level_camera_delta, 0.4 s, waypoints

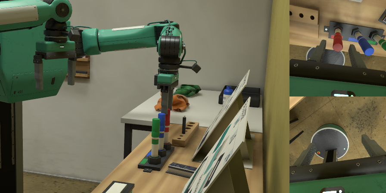R -250 197 1196, 0 100 0, -59 0 -81, 110. L 86 299 1377, 0 100 0, -29 0 -96, 55. Base. Camera 453, 1 19 98, 100 -4 0

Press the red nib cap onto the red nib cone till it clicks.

R500500500 L468442509500500500531
